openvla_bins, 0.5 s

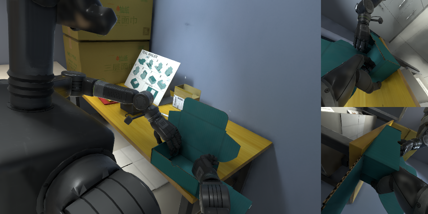R 191 226 729, 66 7 74, -68 -35 64, 0, tips 14 43 123, 22 55 126, 6 53 126, -11 43 119, -28 49 109. L 25 172 824, 14 82 55, -71 -30 64, 42, tips 15 -19 124, 21 -77 125, 4 -75 125, -13 -74 122, -28 -77 110. Base. Camera 549, 10 -90 -43

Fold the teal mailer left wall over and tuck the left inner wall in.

128 128 128 128 128 128 0 128 128 128 128 128 128 128 128 128 128 128 128 128 128 128 133 133 137 168 130 114 121 128 128 128 128 128 128 128 128 128 128 128 128 128 128 128 128 128 128
